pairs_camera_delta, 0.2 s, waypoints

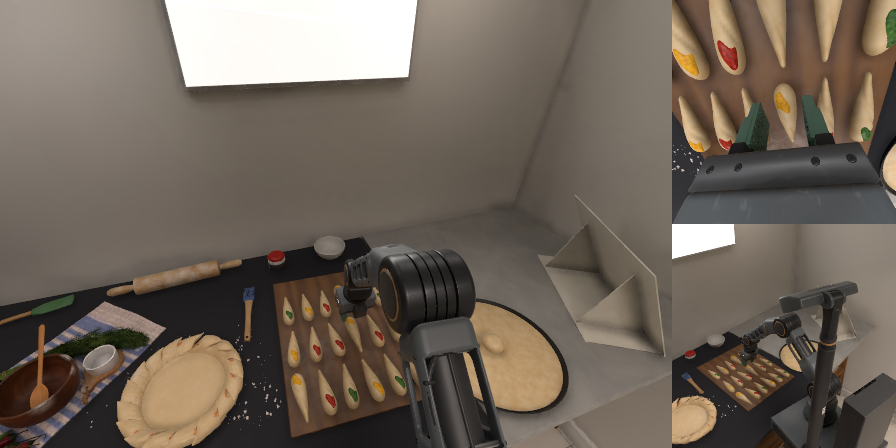R 45 248 850, -7 69 72, 96 -15 25, 43. Base. Camera 739, 0 -84 -54

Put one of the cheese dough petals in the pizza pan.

position x=-4 y=+0 z=+0 rotation rx=+0.6 ry=+0.4 rz=+0.4
